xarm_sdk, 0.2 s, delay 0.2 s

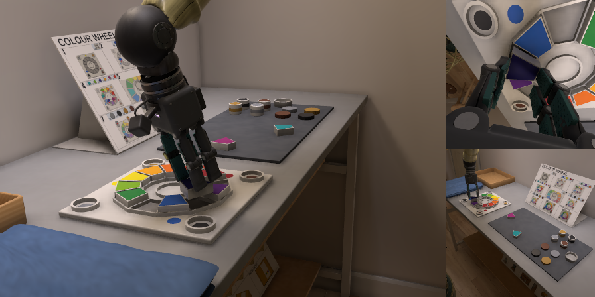R 590 30 71, -12 -29 -95, 93 -37 0, 43. Camera 143 639 343, 52 -80 -30, -85 -53 -3
arm.set_servo_cartesian([589.8, 30.0, 71.1, -179.8, 18.0, 68.3])
arm.set_gripper_position(324)

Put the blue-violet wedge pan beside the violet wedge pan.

arm.set_servo_cartesian([584.7, 28.9, 66.3, -179.8, 18.4, 68.2])
arm.set_gripper_position(251)
